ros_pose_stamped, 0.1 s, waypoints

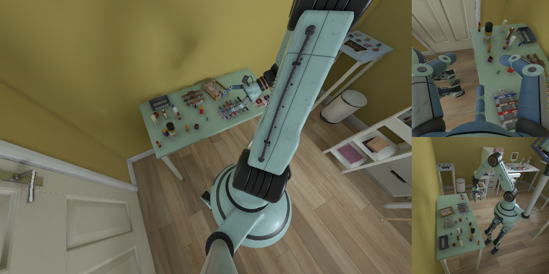R 257 -222 239, 41 71 -57, 64 -67 -39, 85, tips 0 -56 146, 41 24 147, -41 24 147. Base. Camera 17 165 744, 34 -33 -88, -70 -72 0
pose: {position: {x: 0.2569, y: -0.2222, z: 0.2391}, orientation: {x: -0.851, y: -0.247, z: -0.332, w: 0.324}}
gripper: {position: 0.0852}
thumb: {thumb_x: 0.0000, thumb_y: -0.0563, thumb_z: 0.1465}
index: {index_x: 0.0412, index_y: 0.0240, index_z: 0.1466}
middle: {middle_x: -0.0412, middle_y: 0.0240, middle_z: 0.1466}
base: {forward: 0.0000, left: 0.0000, turn_left: 0.000}

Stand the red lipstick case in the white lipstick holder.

pose: {position: {x: 0.3038, y: -0.1920, z: 0.2334}, orientation: {x: -0.864, y: -0.319, z: -0.237, w: 0.311}}
gripper: {position: 0.0594}
thumb: {thumb_x: 0.0000, thumb_y: -0.0453, thumb_z: 0.1464}
index: {index_x: 0.0281, index_y: 0.0162, index_z: 0.1466}
middle: {middle_x: -0.0281, middle_y: 0.0162, middle_z: 0.1466}
base: {forward: -0.0002, left: -0.0003, turn_left: 0.000}
